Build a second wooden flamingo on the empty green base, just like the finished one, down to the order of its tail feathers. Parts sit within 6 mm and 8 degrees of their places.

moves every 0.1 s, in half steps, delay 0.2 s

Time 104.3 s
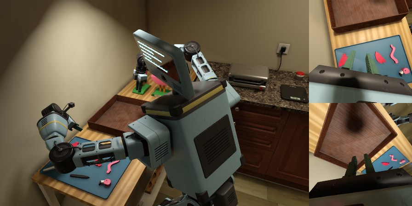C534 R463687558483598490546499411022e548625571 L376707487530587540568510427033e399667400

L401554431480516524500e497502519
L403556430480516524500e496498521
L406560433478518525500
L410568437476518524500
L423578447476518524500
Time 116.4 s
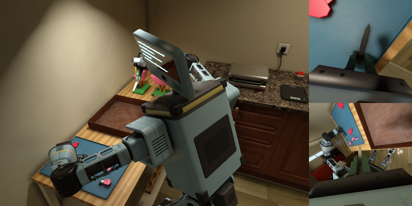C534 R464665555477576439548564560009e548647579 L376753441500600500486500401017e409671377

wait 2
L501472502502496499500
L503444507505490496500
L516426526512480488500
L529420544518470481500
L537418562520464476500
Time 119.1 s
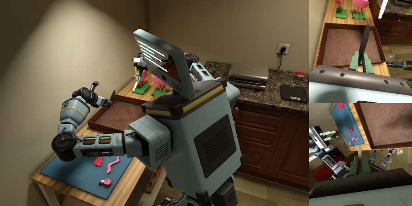C534 R464665555477576438548564560009e548647579 L420684521546564561580500440013e398664413

R500500500 L500500500
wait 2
B500499501
B500497503
B501493506
B502490510
B502486513
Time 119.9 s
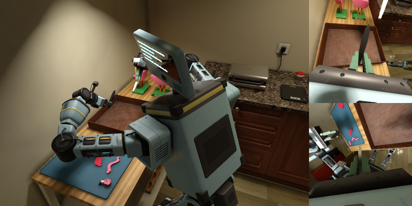C534 R463665554478576438548564561009e548647580 L420684521546564561580500440013e399664413

B502483516
B503480519
B503477522
B503474525
B504472527
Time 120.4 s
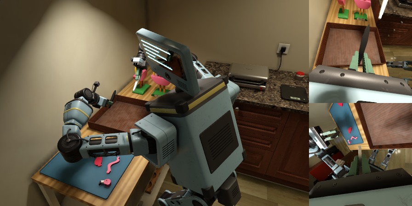C534 R463665556481576437545564563009e546647586 L421684521543564564583500444013e405664411

B505469529
B505467531
B505466533
B506464534
B506463536
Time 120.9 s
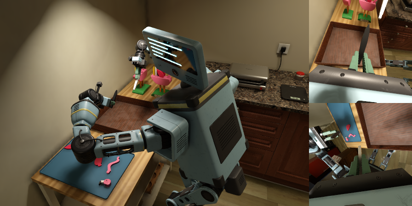C534 R462665561488576436538564567009e542647598 L425684521536564568588500453013e420664410

B506462537
B506461537
B506461537
B506461537
B506461537
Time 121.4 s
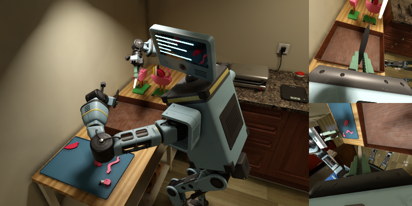C534 R461665566497576435527564572009e532647617 L429684521525564572594500467013e443664411

B506462537
B506463536
B505464534
B505465533
B505467531
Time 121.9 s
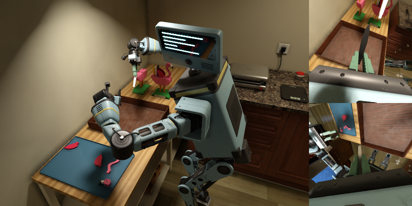C534 R458665571506576435517564575009e523647631 L433684522515565575598500480013e462664415

B504470529
B504472527
B504475524
B503477521
B503480519
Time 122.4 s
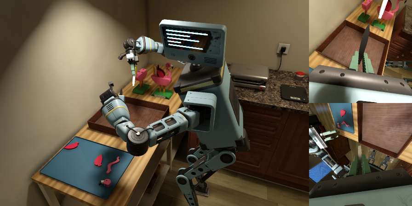C534 R456665575513576436509564577009e513647641 L436684523507565576600500491013e476664420

B502483516
B502487513
B501491509
B501494506
hold
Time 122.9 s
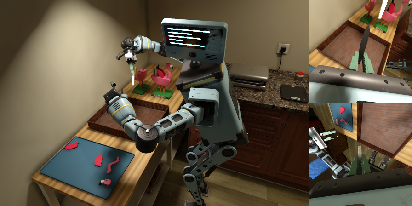C534 R454665577517575437504564577009e508647646 L438684524502565576600500497013e483664423

hold
hold
R503504525504508494500
R508506558510518489500
R519508586514530483500
